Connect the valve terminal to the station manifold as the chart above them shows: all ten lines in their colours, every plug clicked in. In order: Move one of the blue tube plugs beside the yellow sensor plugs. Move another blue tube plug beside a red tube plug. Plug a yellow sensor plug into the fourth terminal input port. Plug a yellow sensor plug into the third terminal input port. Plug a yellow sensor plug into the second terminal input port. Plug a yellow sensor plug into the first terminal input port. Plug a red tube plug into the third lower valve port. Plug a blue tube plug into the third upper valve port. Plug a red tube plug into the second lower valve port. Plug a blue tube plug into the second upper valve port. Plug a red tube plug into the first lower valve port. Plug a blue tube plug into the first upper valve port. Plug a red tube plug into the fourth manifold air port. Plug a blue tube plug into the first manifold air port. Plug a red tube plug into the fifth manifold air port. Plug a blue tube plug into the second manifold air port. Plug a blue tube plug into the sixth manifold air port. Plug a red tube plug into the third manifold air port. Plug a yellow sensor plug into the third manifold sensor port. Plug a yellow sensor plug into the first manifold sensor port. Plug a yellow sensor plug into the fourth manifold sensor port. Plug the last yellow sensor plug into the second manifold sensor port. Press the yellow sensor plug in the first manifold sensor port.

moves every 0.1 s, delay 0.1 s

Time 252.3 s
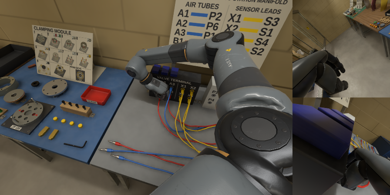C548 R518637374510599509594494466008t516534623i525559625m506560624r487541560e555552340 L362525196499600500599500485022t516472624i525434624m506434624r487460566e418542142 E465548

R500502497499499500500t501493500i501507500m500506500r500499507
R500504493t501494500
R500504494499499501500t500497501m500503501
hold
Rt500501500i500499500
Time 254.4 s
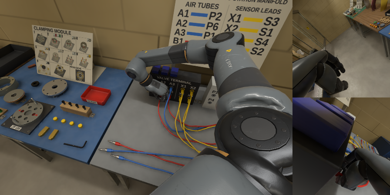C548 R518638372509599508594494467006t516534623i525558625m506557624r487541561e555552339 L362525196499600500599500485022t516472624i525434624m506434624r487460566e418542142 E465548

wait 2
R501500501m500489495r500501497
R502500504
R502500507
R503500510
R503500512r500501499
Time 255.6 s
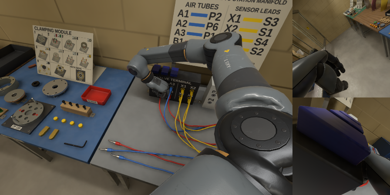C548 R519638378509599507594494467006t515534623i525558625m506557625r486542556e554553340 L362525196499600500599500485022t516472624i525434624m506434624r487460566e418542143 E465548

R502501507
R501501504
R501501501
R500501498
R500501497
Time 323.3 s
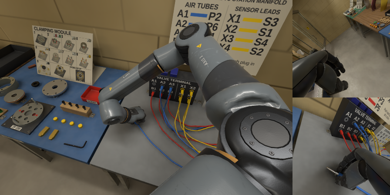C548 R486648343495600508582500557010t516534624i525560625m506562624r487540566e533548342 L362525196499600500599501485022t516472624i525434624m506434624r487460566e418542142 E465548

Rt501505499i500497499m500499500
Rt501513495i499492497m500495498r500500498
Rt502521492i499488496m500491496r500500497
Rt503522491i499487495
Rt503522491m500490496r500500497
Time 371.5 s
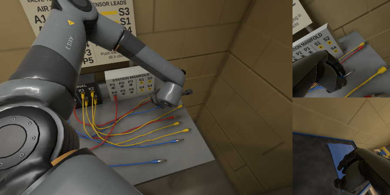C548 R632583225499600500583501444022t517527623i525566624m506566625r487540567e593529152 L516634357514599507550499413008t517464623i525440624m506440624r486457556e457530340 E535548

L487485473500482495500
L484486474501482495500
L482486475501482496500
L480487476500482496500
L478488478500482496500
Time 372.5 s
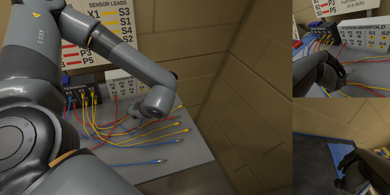C548 R632583225499600500583501444022t517527623i525566624m506566625r487540567e593529152 L493621335521595521592488462008t517464623i525440624m506440624r486457556e439525336 E535548

L467497501498482500500
L468500507497482500500
L470501512496482501500
L473502517495482503500
L476504519494483504500
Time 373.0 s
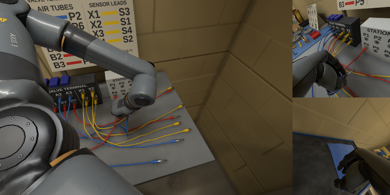C548 R632583225499600500583501444022t517527623i525566624m506566625r487540567e593530152 L476620339513597521599488496008t517464623i525440624m506440624r486457556e424526329 E535548

L479505521494484504500
L482505523493484505500
L484505523493485505500
L486505522494487504500
L490504517495490503500
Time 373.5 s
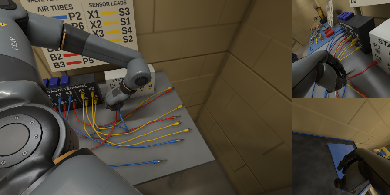C548 R632583225499600500583501444022t517527623i525566624m506566625r487540567e593529152 L466623351500599510597497525008t517464623i525440625m506440624r486457556e423529329 E535548

L494502511497493502500e505499503
L497501505
hold
L500500500500500500500
hold
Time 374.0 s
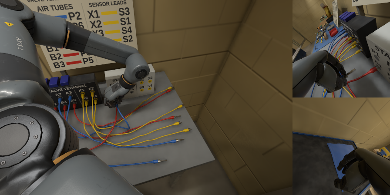C548 R632583225499600500583501444022t517527623i525566624m506566625r487540567e593529152 L464624354498600507595500532008t517464623i525440625m506440624r486457556e425529330 E535548

hold
hold
hold
Lt502481493m500509495
hold
hold
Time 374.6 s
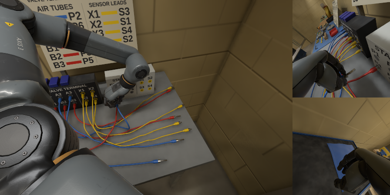C548 R632583225499600500583501444022t517527623i525566624m506566625r487540567e593529152 L464624354498600507595500532008t517464623i525440625m506441623r486457556e425529330 E535548

hold
hold
hold
hold
hold
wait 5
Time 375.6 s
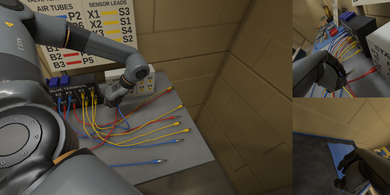C548 R632583225499600500583501444022t517527623i525566624m506566625r487540567e593529152 L464624354498600507595500532008t517464623i525440625m506441623r486457556e425529330 E535548

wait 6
Lt501481493i499512496m500508497
hold
hold
hold
L498500503500501500500
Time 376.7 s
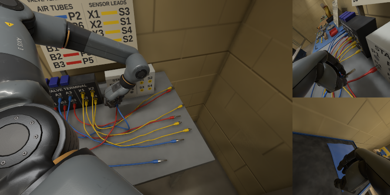C548 R632583225499600500583501444022t517527623i525566624m506566625r487540567e593529152 L464624354498600507595500532008t517464623i525440625m506440624r486457556e425529330 E535548

L497500508501502500500
L495500514501503501500
L494500519501505501500
L494500523501506500500
L494500524502505500500
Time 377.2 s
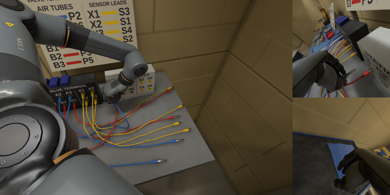C548 R632583225499600500583501444022t517527623i525566624m506566625r487540567e593529152 L462624362498600509597500525008t517464623i525440625m506440624r486457556e425529330 E535548

L494500520502504500500
L495499515501503500500
L497499511501502500500
L498500507
L499500504
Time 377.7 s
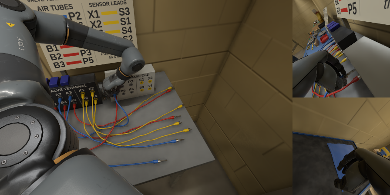C548 R632583225499600500583501444022t517527623i525566624m506566625r487540567e593529152 L460624370498599511598500520008t517464623i525440625m506440624r486457556e425529331 E535548

L499500503
hold
hold
hold
L500500503t500491497i500506498m500504498
L499500506t499500500i500501500m500501500
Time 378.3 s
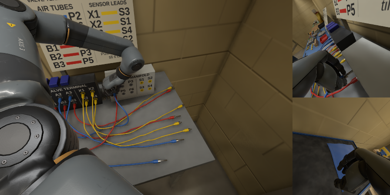C548 R632583225499600500583501444022t517527623i525566624m506566625r487540567e593529152 L459624371498599511598500520008t517464623i525440625m506440624r486457556e425529331 E535548

L499500505t500501500i500499500m500499500
L500500501500499500500t500501500i500498500m500498500
L502502496500495500500t501501500i500498500m500497500
L503503492499491500500t500502500i500497500m500497500
L502502493499493500500t500503500i500497500m500497500
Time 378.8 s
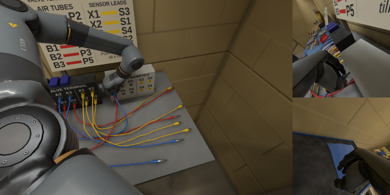C548 R632583225499600500583501444022t517527623i525566624m506566625r487540567e593529152 L460624371498599511597500525013t517467623i525437625m506438624r486457556e427530332 E535548

Lm500499500
L500500499500499500500t500502500m500499500r500502504
Lt500502500r500503506
Lr500502507
Lt500497500i500504499m500502500r500501507
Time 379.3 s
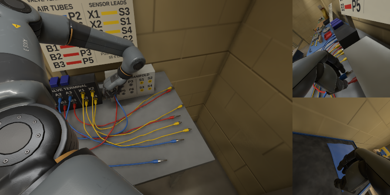C548 R632583225499600500583501444022t517527623i525566624m506566625r487540567e593529152 L460625370497599510595500530019t517470623i525435625m506436624r487459561e427530332 E535548

Lt500495500i499506499m500504500
Lm500504501
Lt500496500i500504500m500504500
Lt500501500i500499500m500504500
Lm500505500
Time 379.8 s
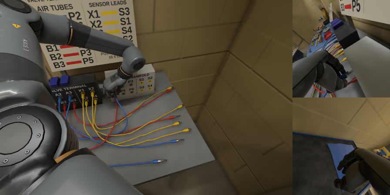C548 R632583225499600500583501444022t517527623i525566624m506566625r487540567e593529152 L460625370497599510595500530011t517467624i525439625m506440624r487460566e427530332 E535548

Lm500505500
Lt500495499i500502500m500501499
Lt501487496i500506498m500504497r500500498
Lt501486496i499507498r500500497
Lt501487496m500505497
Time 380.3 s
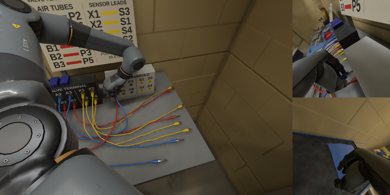C548 R632583225499600500583501444022t517527623i525566624m506566625r487540567e593529152 L460625370497599510595500530008t517466623i525440624m506442624r487460565e427530332 E535548

Lt502485495i499507498m500506497r500500497
Lr500500497
hold
Lr500500497
hold
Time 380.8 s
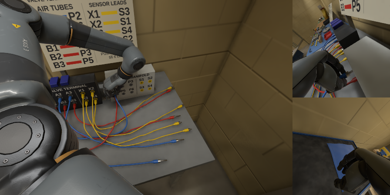C548 R632583225499600500583501444022t517527623i525566624m506566625r487540567e593529152 L460625370497599510595500530007t517465623i525440624m506442624r487460560e427530332 E535548

hold
L499500503r500499498
L498500505
L498500508t502485495m500507497r500499498
L497500511t503483494i499508497m500508496r500499499
L497500513t503480493i499509497m500509496r500499499
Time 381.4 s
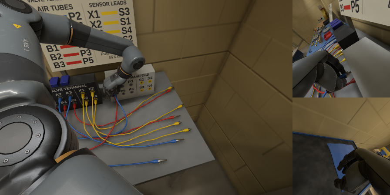C548 R632583225499600500583501444022t517527623i525566624m506566625r487540567e593530152 L459624372497599510595500530007t516465623i525440624m506442624r487458557e427530333 E535548

L497500513i499510497r500499499
L497500514
L498501514t504480492m500510495
L498501511
L499500507
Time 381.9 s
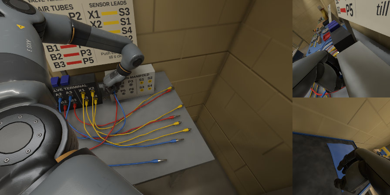C548 R632583225499600500583501444022t517527623i525566624m506566625r487540567e593530153 L458624376497600509595500530007t515464623i525440625m506442624r486457556e428531334 E535548

L499500505
L500500502
L501500499
L501500497
L501500497
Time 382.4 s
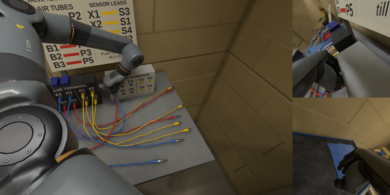C548 R632583225499600500583501444022t517527623i525566624m506566625r487540567e593529152 L459624375497599510595500530007t515464623i525440625m506442624r486457556e428531333 E535548

hold
hold
Lt503482494i499510497m500509496r500500501
Lt502493497i500503498m500502498r500501504
Lt501504500i500497500m500495500r500503507
Lt501508501i501494500m500492500r500501506
